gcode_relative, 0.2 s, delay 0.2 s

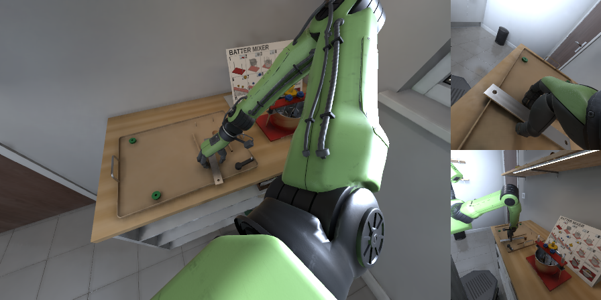R 380 -225 21, 0 0 -100, 43 90 0, 44, tips 15 18 124, 23 76 125, 6 77 125, -10 40 66. Base. Head -41 53. Camera 106 -49 526, 46 -40 -80, -65 -76 0

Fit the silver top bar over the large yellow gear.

G91 G1 X0.0 Y0.0 Z0.0 A0.0 B0.0 C0.0 S31.9
M100 (thumb) 0.0 1.1 0.0
M100 (index) 0.0 -2.2 0.0
M100 (middle) 0.0 -2.3 0.0
